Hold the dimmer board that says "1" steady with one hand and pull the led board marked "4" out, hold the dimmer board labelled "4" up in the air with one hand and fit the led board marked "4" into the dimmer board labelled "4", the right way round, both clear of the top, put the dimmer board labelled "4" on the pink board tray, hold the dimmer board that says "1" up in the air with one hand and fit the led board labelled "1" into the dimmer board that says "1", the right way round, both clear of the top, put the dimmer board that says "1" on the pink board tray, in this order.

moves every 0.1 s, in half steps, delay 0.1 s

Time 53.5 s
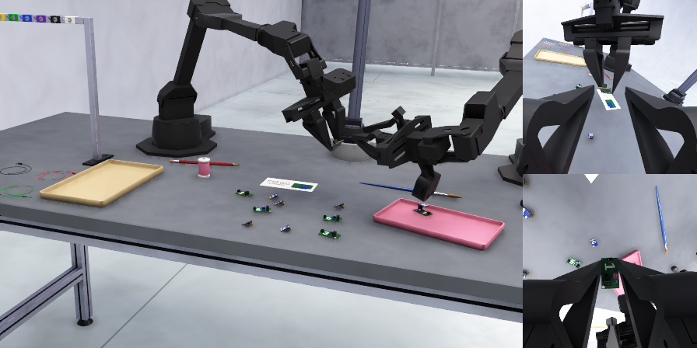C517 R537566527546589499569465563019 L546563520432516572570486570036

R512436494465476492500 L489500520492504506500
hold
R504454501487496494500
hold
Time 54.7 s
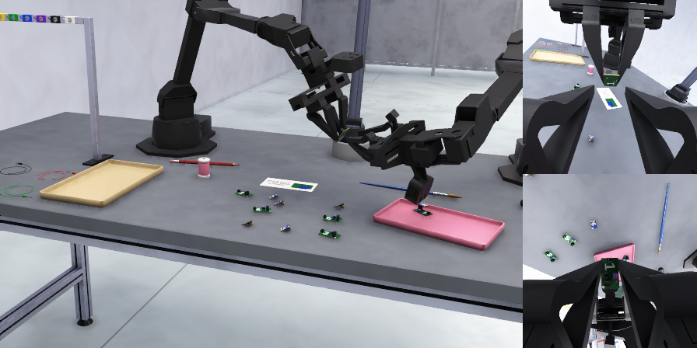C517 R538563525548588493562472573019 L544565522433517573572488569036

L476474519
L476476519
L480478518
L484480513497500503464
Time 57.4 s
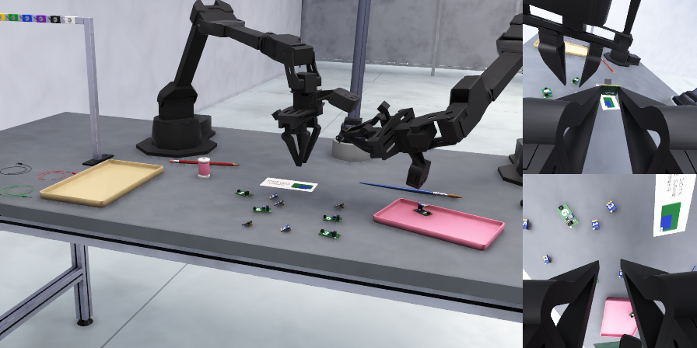C517 R516582525504599509536490593025 L544565532426531560558483580019

R457534486505480525500 L532486552477470484500
R476508488500488513500 L527482540480478489500
L520478526484486495500
L510474513490492500500
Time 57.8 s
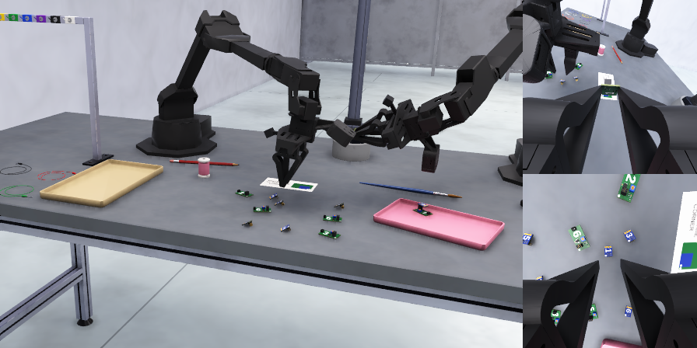C517 R511588524491599513528490595025 L549567539423544546545486588019

L504472508
hold
R500482490497500497500
hold
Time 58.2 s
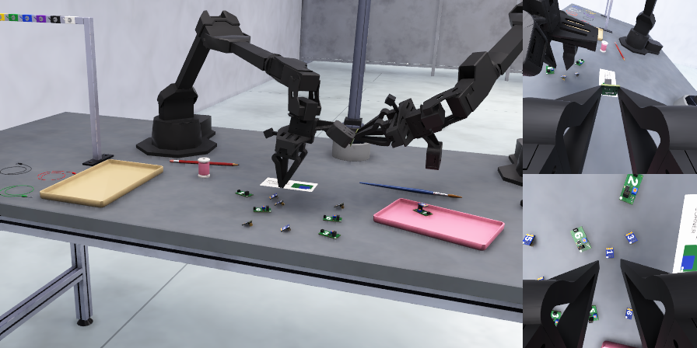C517 R511588524490599513528490596025 L550568539423546544543486589019

hold
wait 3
R501492493
R499502494497502497500
R498516496498502499500
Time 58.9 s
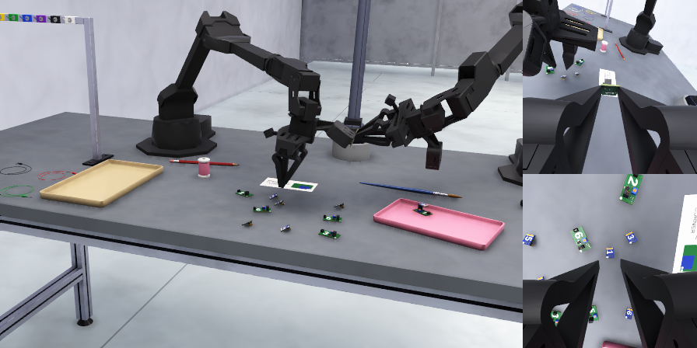C517 R511589524490599513528490596025 L550568539423546544543486589019

R494528498
R493532497499504502500
R494530495
R494522495
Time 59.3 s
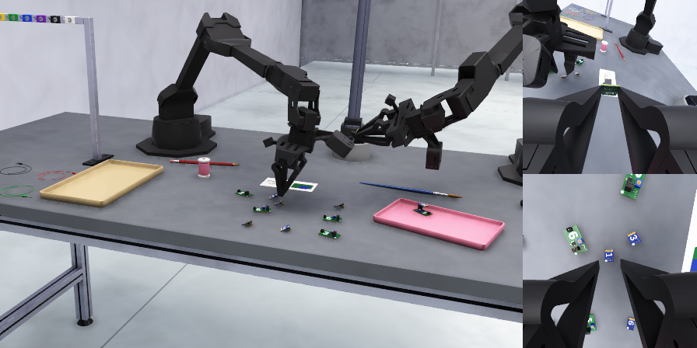C517 R510595525489598514528490595025 L550568539423546544543486589019

R495512496
R495502496498502499500
R497496495
hold
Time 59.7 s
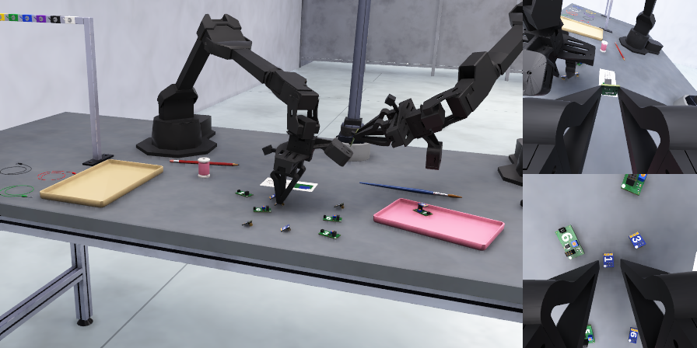C517 R510597525489598514529490595025 L550568539423546544543486589019

R498492493498502499475
R498490493
hold
hold
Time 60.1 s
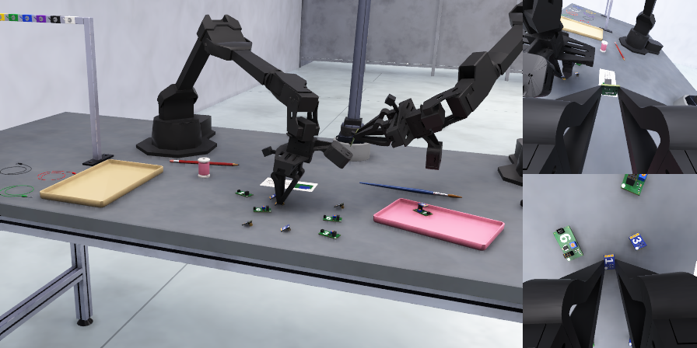C517 R510598525489598514529489595011 L550568539423546544543486589019

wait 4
R503464490494500495500 L503484484498498496500
R509442486491500492500 L510498462499496486500
R517422485488500483500 L521510430498492470500
R531404484488500470500 L528522402494488459500
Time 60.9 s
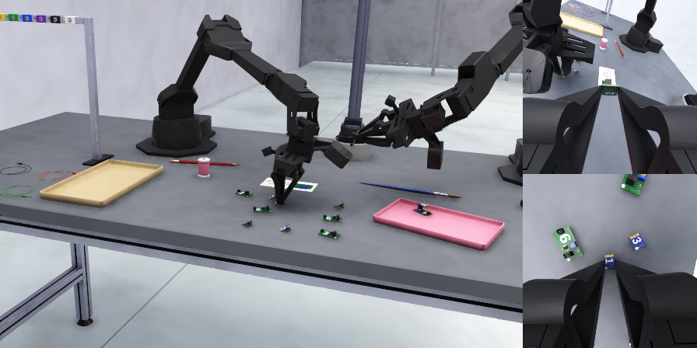C517 R510598525489598515529489595011 L551569538425550544542483589019

R558394485490502446500 L532522400493486458500
R580392490493506422500 L528514417492488465500
R610382489492512398500 L517502447492492478500
R628370485489520383500 L507492469
